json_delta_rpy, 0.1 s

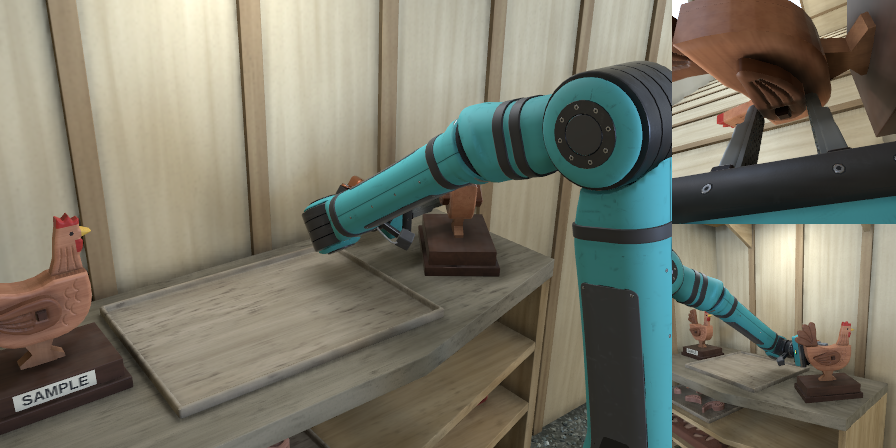R 671 21 126, 28 -96 8, 14 -5 -99, 41. Camera -454 515 565, 89 -24 -38, -26 -96 -1

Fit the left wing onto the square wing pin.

{"arm": {"position": {"x": 0.0, "y": -0.4, "z": 0.0}, "grip": 0.53}}
